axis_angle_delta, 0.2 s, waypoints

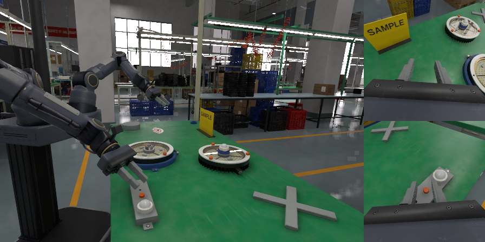R 607 -379 69, 80 -22 -56, -26 -96 0, 32. L 520 285 204, 80 -11 -59, -14 -99 -1, 45. Base. Camera 818 -913 385, -16 96 -22, 99 17 3

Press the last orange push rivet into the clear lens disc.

right position: 0.6 -0.3 -2.4; rotation: 0.99 -0.14 -0.07 0.5; gripper: 2.9
left position: 0.0 0.0 0.0; rotation: -0.74 0.67 0.01 0.1
base: 0.0 0.0 0.0
